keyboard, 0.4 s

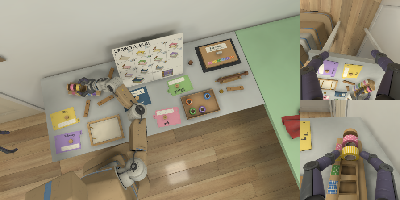R -442 1202 382, -85 51 9, 5 -10 99, 44, tips 0 -30 146, 0 30 147. L -773 1137 42, 19 97 13, -54 -1 84, 94, tips 0 56 146, 0 -55 147. Base. Camera 1264, 1 97 24, 100 -1 0

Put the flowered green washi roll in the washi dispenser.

R> d24 r39 s7 i2 l2 z6 thumb 0 -1 0 index 0 1 0
